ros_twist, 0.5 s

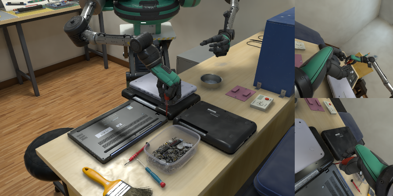R 582 8 96, 4 -10 -99, 41 91 -7, 9, tips 16 33 124, 24 57 125, 6 57 125, -10 43 56, -22 42 51. L 363 211 207, 37 -93 -2, -93 -36 -3, 42, tips 15 -18 124, 23 -75 126, 6 -75 125, -10 -40 66, -21 -39 60. Base. Camera 1373 -137 584, -85 8 -51, 11 99 -2

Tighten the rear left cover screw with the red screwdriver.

right_twist: {linear: {x: 0.001, y: -0.004, z: 0.000}, angular: {x: 0.00, y: 0.00, z: -1.31}}
right_gripper: {position: 0.001}
right_thumb: {thumb_x: 0.000, thumb_y: 0.000, thumb_z: 0.000}
right_index: {index_x: 0.000, index_y: 0.000, index_z: 0.000}
right_middle: {middle_x: 0.000, middle_y: 0.000, middle_z: 0.000}
right_ring: {ring_x: 0.000, ring_y: 0.000, ring_z: 0.000}
right_little: {little_x: 0.000, little_y: 0.000, little_z: 0.000}
left_twist: {linear: {x: 0.000, y: 0.000, z: 0.000}, angular: {x: 0.00, y: 0.00, z: 0.00}}
left_gripper: {position: 0.042}
left_thumb: {thumb_x: 0.000, thumb_y: 0.000, thumb_z: 0.000}
left_index: {index_x: 0.000, index_y: 0.000, index_z: 0.000}
left_middle: {middle_x: 0.000, middle_y: 0.000, middle_z: 0.000}
left_ring: {ring_x: 0.000, ring_y: 0.000, ring_z: 0.000}
left_little: {little_x: 0.000, little_y: 0.000, little_z: 0.000}
cmd_vel: {linear: {x: 0.000, y: 0.000}, angular: {z: 0.000}}
